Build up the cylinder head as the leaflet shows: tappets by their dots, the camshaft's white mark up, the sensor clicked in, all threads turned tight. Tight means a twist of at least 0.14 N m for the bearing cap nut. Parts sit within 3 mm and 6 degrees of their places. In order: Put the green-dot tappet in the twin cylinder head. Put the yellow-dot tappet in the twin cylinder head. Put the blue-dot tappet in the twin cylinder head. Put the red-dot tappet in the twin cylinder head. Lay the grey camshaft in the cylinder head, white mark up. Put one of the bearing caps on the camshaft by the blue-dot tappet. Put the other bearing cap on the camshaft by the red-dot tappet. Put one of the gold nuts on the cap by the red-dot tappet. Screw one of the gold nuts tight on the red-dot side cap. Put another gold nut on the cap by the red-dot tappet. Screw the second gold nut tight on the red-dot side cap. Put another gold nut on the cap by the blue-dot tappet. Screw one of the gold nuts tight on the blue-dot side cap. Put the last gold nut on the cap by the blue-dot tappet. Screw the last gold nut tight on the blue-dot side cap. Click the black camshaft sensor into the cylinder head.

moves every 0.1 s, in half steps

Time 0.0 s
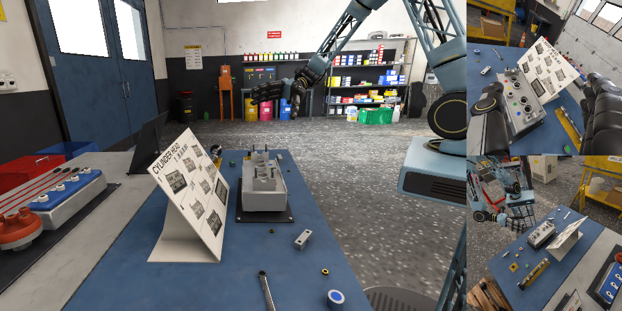C519 R537532489432535435426465558152t500408676i530590678m500590678r470590678e637423475

hold
Ri500503499r500503499
Ri500513494r500513494
Ri500520490r500520490
Ri500528482r500528482
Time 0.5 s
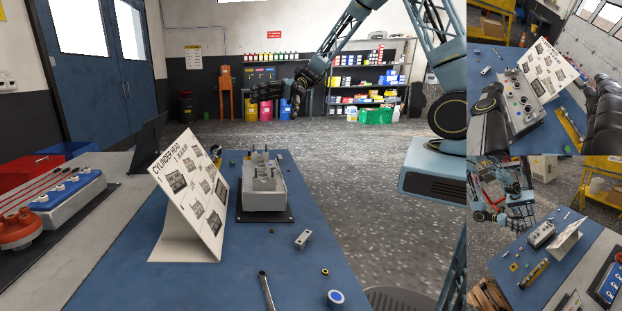C519 R537532489432535435426465558152t500408676i530605671m500590678r470605671e637423475

Ri500522485r500522485
Ri500515489r500515489
Ri500507494r500507494
hold
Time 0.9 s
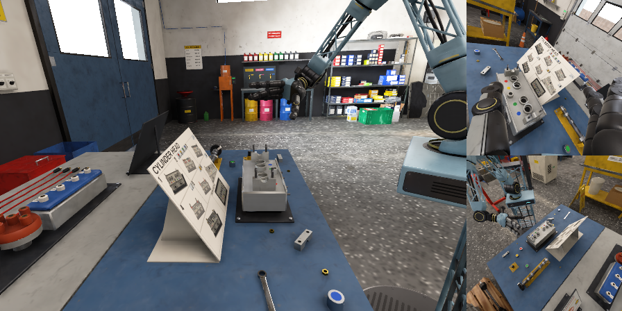C519 R537532489432535435426465558152t500407676i530623659m500590678r470623659e637423475

Ri500501499r500501499
R500496500t500504500m500497500
R500492500t500507500m500493500
R498486501t500510500m500490500
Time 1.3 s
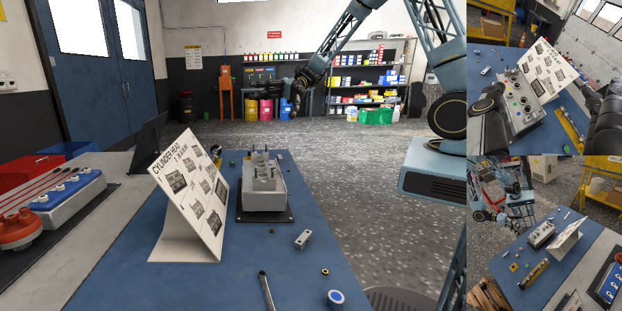C519 R537531489432535435426465558149t500413676i530623659m500585679r470623659e637422475

R497480505502502499500t500511500m500490500
R492490512500506497500t500510499m500490499
R485506520501510494500t500508499m500489499
R477528529501514492500t500506499m500489499
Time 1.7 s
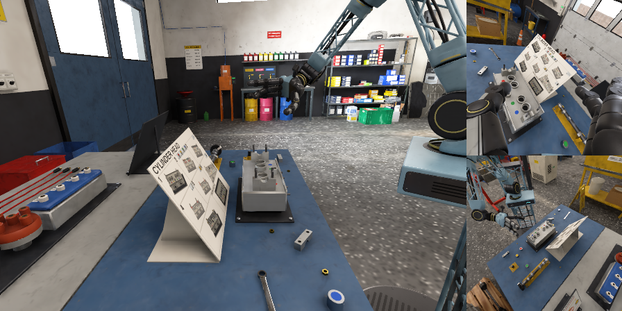C519 R535530492430537438428467561124t500424676i530623659m500571678r470623659e637422474

R472540535502516490500t500506500m500490500
R470548537501518489500t500507500m500490500
R470552537501518489500t500508500m500489500
R470552537501518489500t500508500m500488500
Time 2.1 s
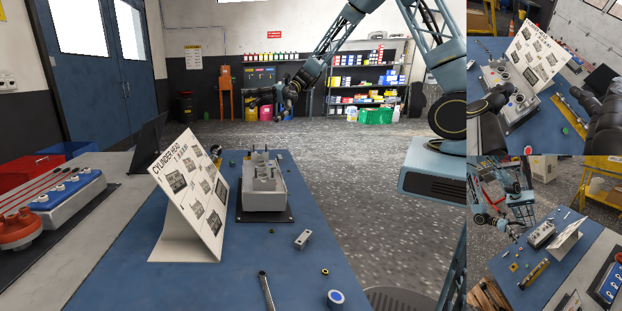C519 R529540500427543447433472569104t500431676i530623659m500559678r470623659e634425478

R470552537501520489500t500509500m500488500
R472552538501520489500t500509500m500488500
R470552539501518489500t500509500m500488500
R470552539501518489500t500509500m500488500
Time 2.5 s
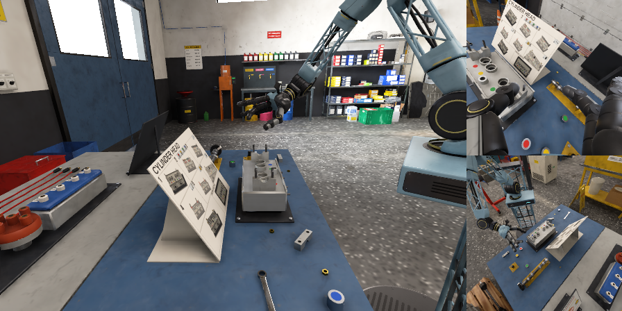C519 R522551508425549456440477577081t500440676i530623659m500545678r470623659e629429483

R469552538501518489500t500509500m500488500
R469552538501520489500t500509500m500495500
R469552538501518489500t500509500m500495500
R469554538500518487500t500510500m500497500
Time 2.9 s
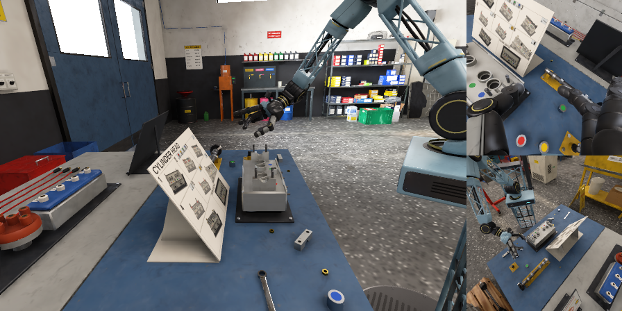C519 R516562516424555465448481583063t500450676i530623659m500536678r470623659e623434488

R469554538500518487500t500511500
R469552538498518488500t500512500m500498500
R470552539498518488500t500502499m500495499
R469552538498518488500t500509498i500499501m500483496r500499501
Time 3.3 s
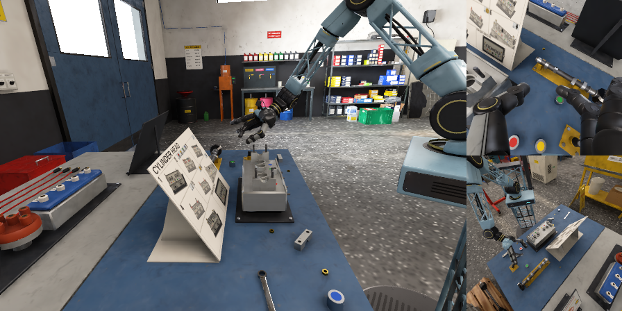C519 R510573524425561473457487589049t500459676i530623659m500532677r470623659e616441492

R469552538500518490500t500502500i500502498m500500501r500502498
R469552538500518490500t500504500m500504501
R469550538498518488500t500502501m500509502e459532510
R469550538497516490500i500503497r500503497e457534507
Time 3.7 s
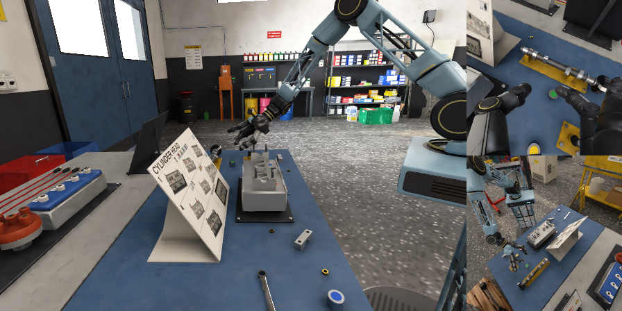C519 R503584532428566480467492594046t500463676i530622659m500532678r470622659e609448496

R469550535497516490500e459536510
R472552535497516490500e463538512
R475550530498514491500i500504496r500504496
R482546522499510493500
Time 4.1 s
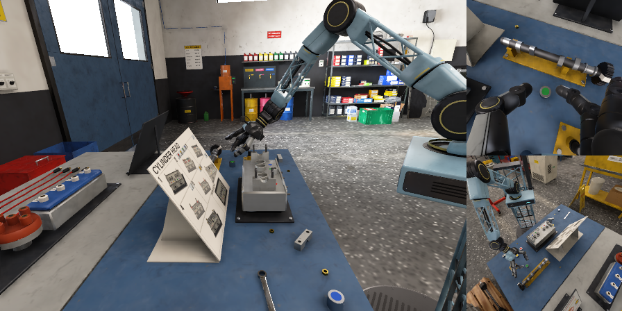C519 R498595539430570485476496597046t500464676i530622659m500533678r470622659e601456498

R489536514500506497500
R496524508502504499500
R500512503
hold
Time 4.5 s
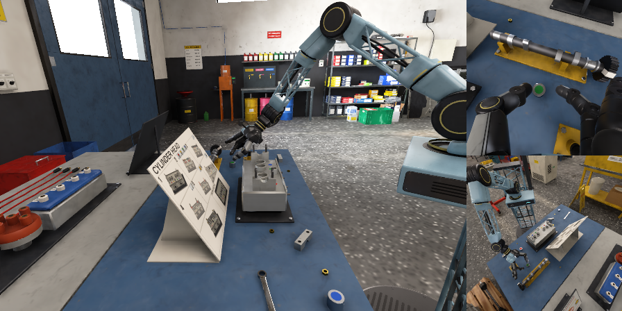C519 R497599540431571487478496597046t500464676i530622659m500533678r470622659e599459500

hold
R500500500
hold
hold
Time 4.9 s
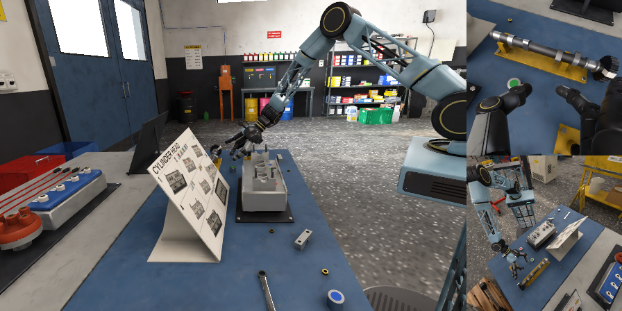C519 R497599540431571487478496597046t500464676i530622659m500533678r470622659e599459500

R500500497498500501500
R498498491
R498498481498498504500
R498498468498496510500
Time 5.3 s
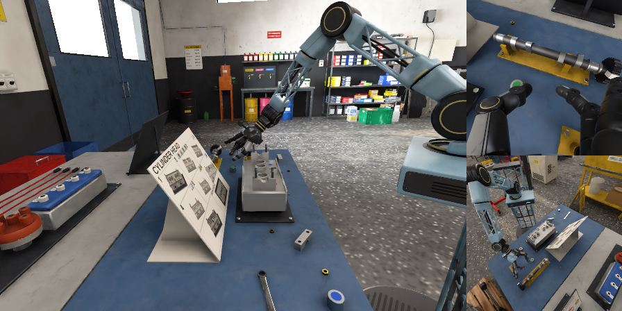C519 R496599537430570486477497597046t500464676i530622659m500533678r470622659e599459500

R499500467498494510500
R499502473498496510500
R496502480498496507500
R500504490
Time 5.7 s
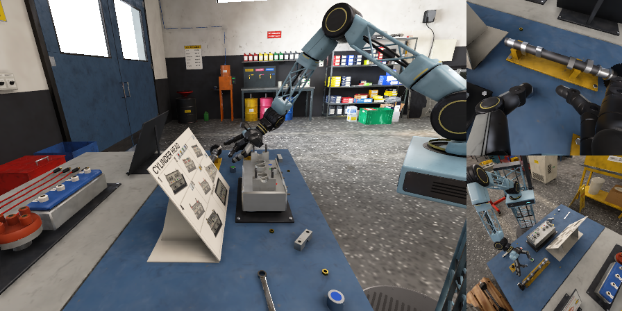C519 R496599532426565483474496597046t500464676i530622659m500533678r470622659e602460503

hold
hold
R500500500
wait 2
R503496500
R508492501
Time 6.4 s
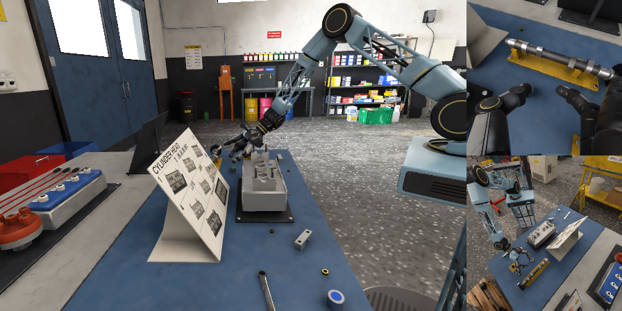C519 R496599532426565483474497597046t500464676i530622659m500533678r470622659e602460503

R522480505
R538468508
R546460509
R543460509
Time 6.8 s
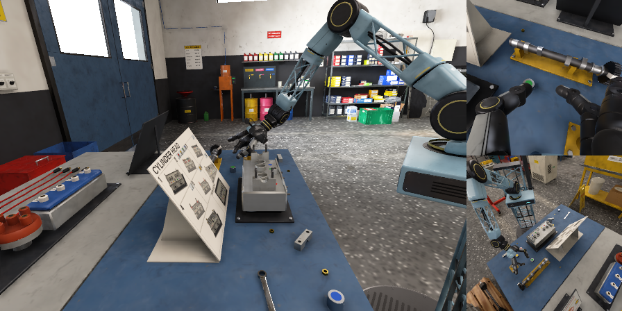C519 R503593534426565483475496597046t500464676i530622659m500533678r470622659e607455502

R532472508
R518484506
R506494501
R502498499
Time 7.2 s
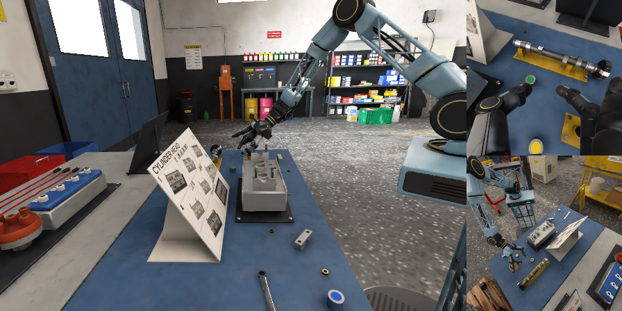C519 R507589535426565483474497597046t500464676i530622659m500533678r470622659e610451500

hold
hold
R499502498
R494504492
R486510483500498500500
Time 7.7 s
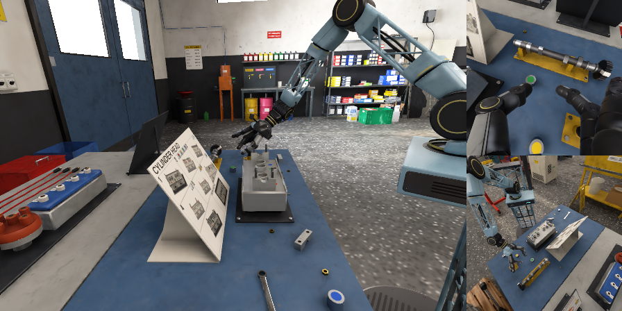C519 R507590534426565483474497597046t500464676i530622659m500533678r470622659e610451500

R471522464500496500500e472512494
R456536448502496499500e462522495
R453542445502496499500
R464538455502496499500
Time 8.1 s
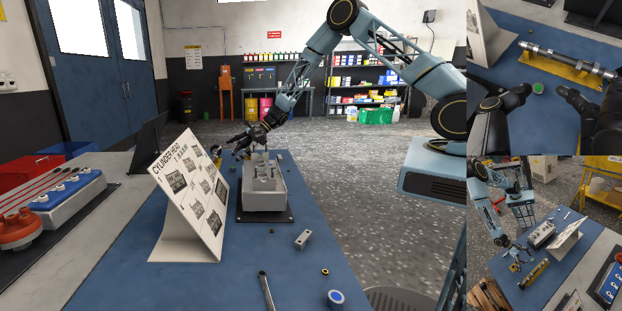C519 R499596525427566481471496596046t500464676i530622659m500533678r470622659e603455500

R481522477500498500500
R493512488
hold
hold
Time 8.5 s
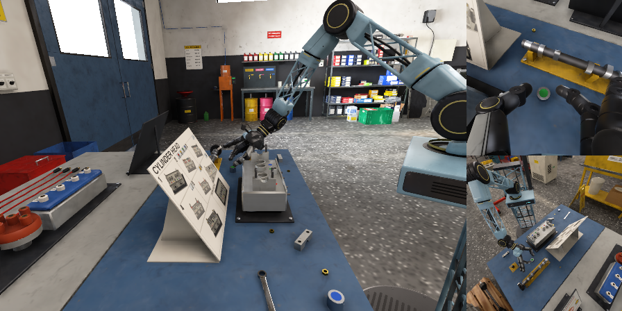C519 R497599522427566480471496596046t500464676i530622659m500533678r470622659e601458500

hold
R499506498
R499514498
R499526498
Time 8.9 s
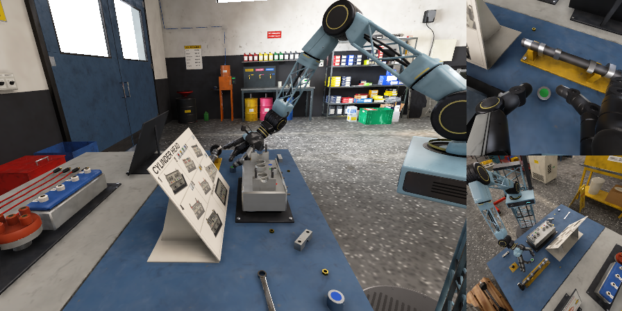C519 R497601521427566480471496595046t500464676i530622659m500533678r470622659e601459501

R500532500
R500532500
R500526500
R500516500
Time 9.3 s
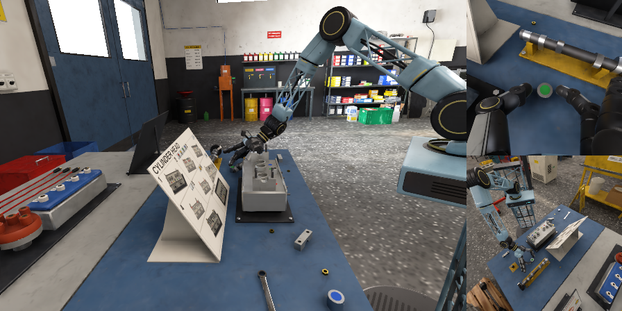C519 R497607521427565480470497595046t500464676i530622659m500533678r470622659e599463504

R500508500
hold
R500500500
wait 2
Rt500504500i500503498m500497500r500503498
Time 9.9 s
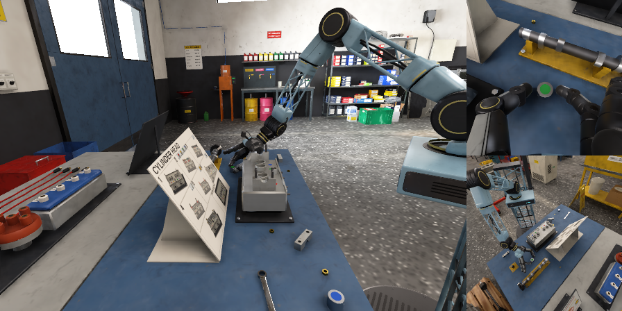C519 R497608521427566480471496595046t500464676i530622659m500533678r470622659e599464504

Rt500505500m500495500
Rt500505500
Rt500505500m500496500
Rt500505500m500496500
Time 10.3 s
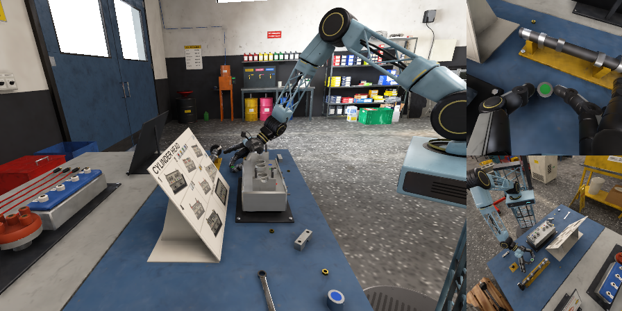C519 R497608521427566480471496595035t500470676i530624657m500528678r470624657e599464504

Rt500505500m500496500
Rt500505500m500496500
Rt500505500m500495500
Rt500502499m500498499
Rt500505498i500496503m500492497r500496503
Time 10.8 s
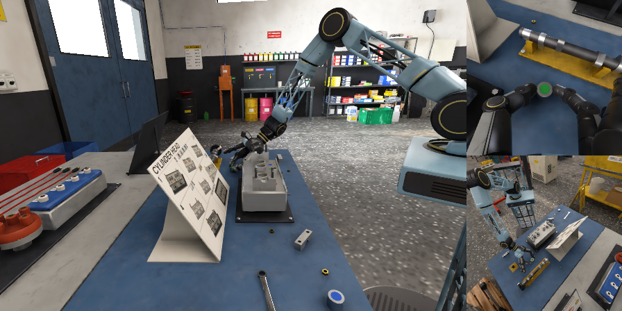C519 R497608521427566480471496595029t500474676i530624657m500526678r470624657e599464504

Rt500508497i500493506m500487495r500493506
Rt500509497i500493506m500485495r500493506
R500496500t500509497i500492506r500492506
R500490500i500492506r500492506
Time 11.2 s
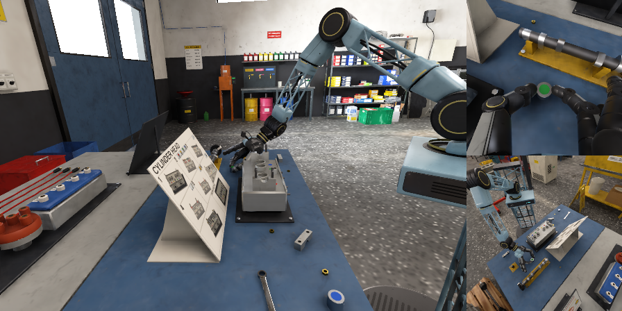C519 R496608521427566480471496596026t500474676i530616664m500524677r470616664e599464504

R502476499500496500500i500492506m500487496r500492506
R505456493500492500500i500492505r500492505
R509430485500484500500i500492505r500492505
R513406474500474500500i500492505r500492505
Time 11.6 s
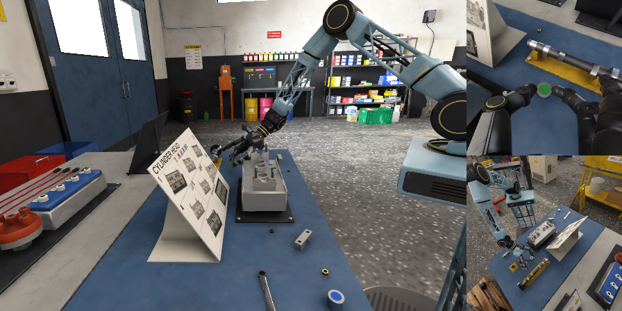C519 R498597519429565475463496593026t500474676i530606670m500524677r470606670e601458501

R516392466500464500500i500492505r500492505e513440449
R520382461499456498500i500492504r500492504e512442444
R523378456499452498500e514446450
R525380451499452498500e516454456
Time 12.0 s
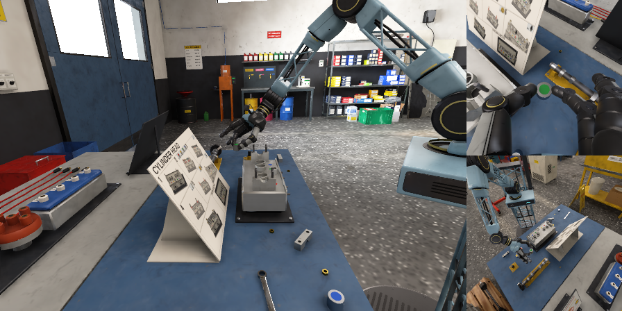C519 R502573511439566455438496578026t500474676i530597675m500524677r470597675e605446490

R528394446499452498500i500497501r500497501
R534416431499450498500
R542442415499448498500
R551470397497448500500
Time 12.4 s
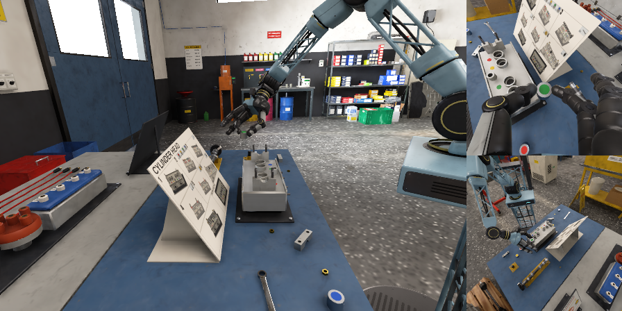C519 R510558496458566438415496553026t500474676i530595676m500524677r470595676e608438483

R554500392497450500500
R551526395499450498500
R544550411499452498500
R532572428499456498500e454534509
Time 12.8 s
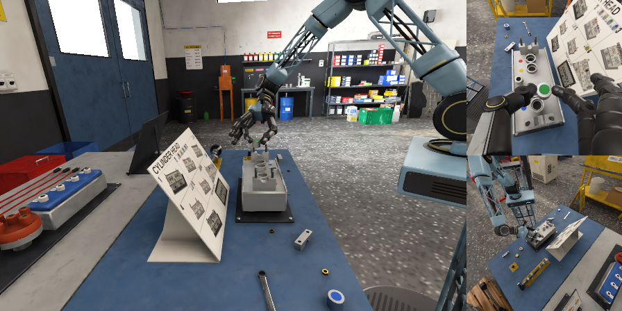C519 R521564476480566428403496523026t500474676i530595676m500524677r470595676e606438480

R522576451499466498500e452540513
R515564470499478498500
R509540485
R505520496500496500500
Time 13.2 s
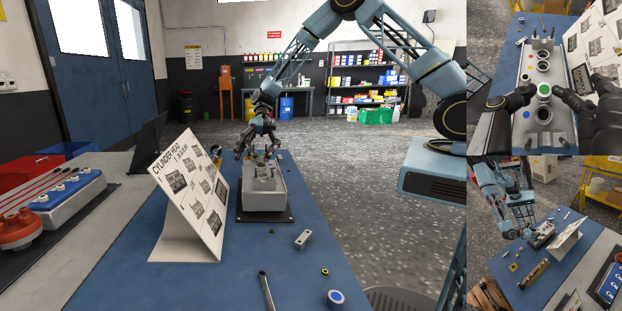C519 R524575470490565425401497510026t500474676i530595676m500524677r470595676e599445483

hold
R500502500
hold
R500500500
hold
R499502498
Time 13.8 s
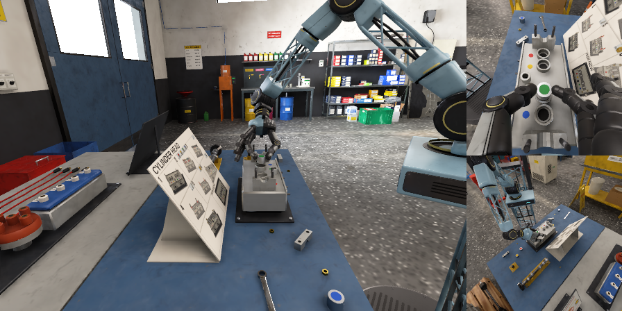C519 R523576470491566425400496509026t500474676i530595676m500524677r470595676e598445483

R499506498
R497512500
R498518501
R500520500
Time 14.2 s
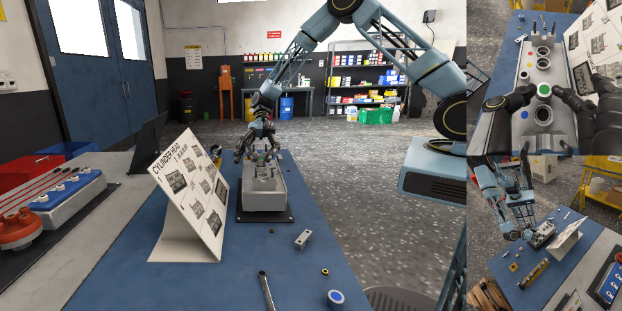C519 R523579470491566425400496509026t500474676i530595676m500524677r470595676e597447484

R500520500
R500516500
R500510500
R500504500
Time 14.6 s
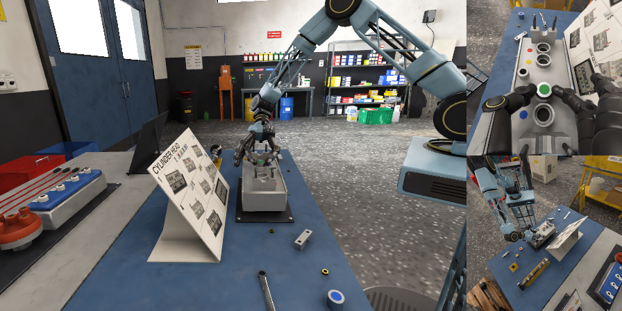C519 R523582470491565425400496509026t500474676i530595676m500524677r470595676e596448485

hold
hold
hold
Rt500505499m500494499
Rt500499500m500499500
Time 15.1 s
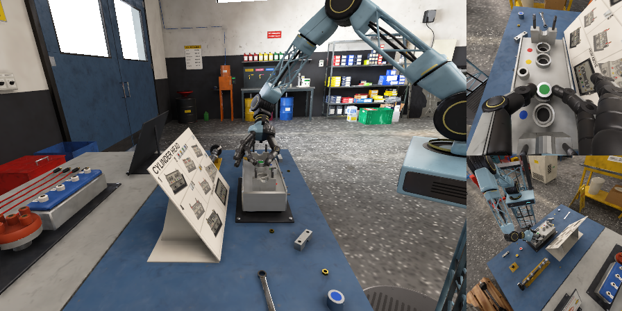C519 R523582470491566425401496509027t500474676i530595676m500524678r470595676e596449485

Rm500501500
Rt500499500
Rt500499500m500501500
hold
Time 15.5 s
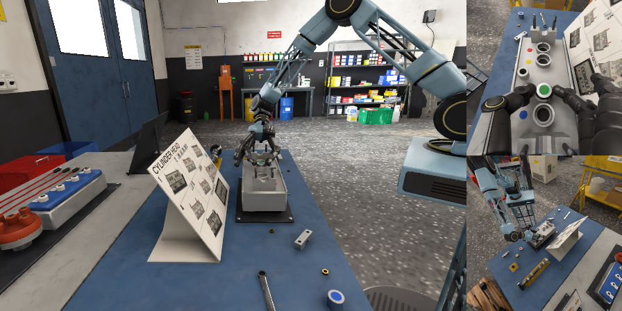C519 R523582470491566425401496509030t500472676i530595676m500526678r470595676e596449485

Rt500494500i500502499m500505500r500502499
Rt500492500i500514492m500508500r500514492
Ri500520489m500507500r500520489
Ri500518489r500518489
